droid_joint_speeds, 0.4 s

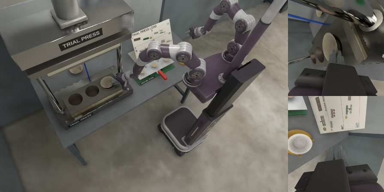R joints -1 13 50 106 1 -34 -90, 494 -185 1063, 70 0 -71, 71 0 70, 16. L joints 46 44 41 77 0 -28 -90, 439 583 974, 49 51 -71, -49 -51 -71, 7. Torso joints 865. Base. Camera -354 948 2209, 40 -34 -85, -56 -82 7

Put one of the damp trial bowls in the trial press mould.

[0.00, 0.00, 0.00, 0.00, 0.00, 0.00, 0.00, 0.83, 0.00, 0.01, 0.00, -0.01, 0.00, -0.01, 0.00, 1.00, 0.000, 0.000, 0.000, 0.000]
